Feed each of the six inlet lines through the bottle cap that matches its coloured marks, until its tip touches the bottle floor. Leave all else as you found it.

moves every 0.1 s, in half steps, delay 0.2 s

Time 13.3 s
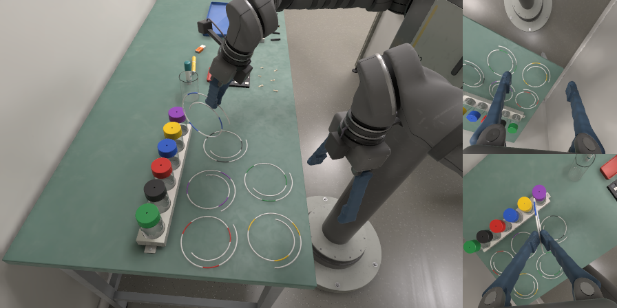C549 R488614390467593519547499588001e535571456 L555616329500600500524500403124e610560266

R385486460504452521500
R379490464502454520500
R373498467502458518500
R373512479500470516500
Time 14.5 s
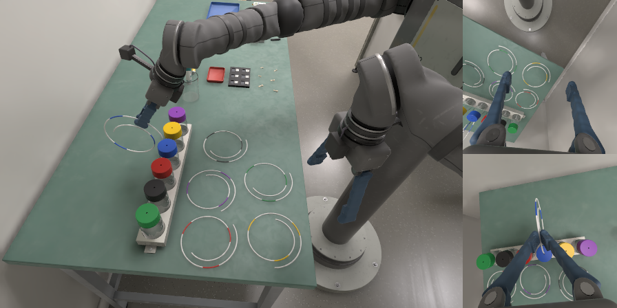C549 R447626381449586504507500600001e539580438 L555616329500600500524500403124e610560266

hold
hold
hold
hold
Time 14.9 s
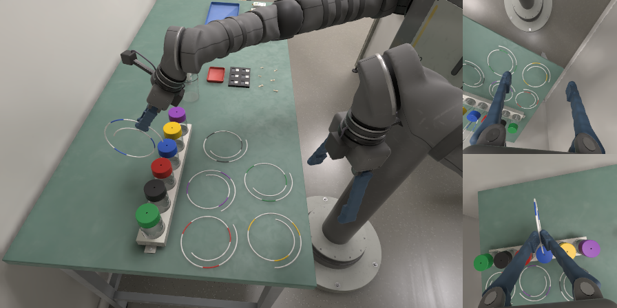C549 R447626381449586503507500600001e539580438 L555616329500600500524500403124e610560266

hold
hold
hold
hold
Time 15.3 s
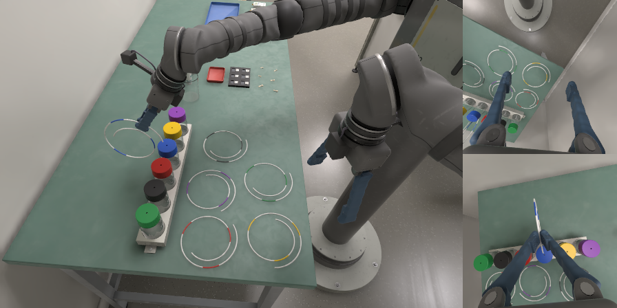C549 R447626381449586503507500600001e539580438 L555616329500600500524500403124e610560266

hold
hold
hold
hold
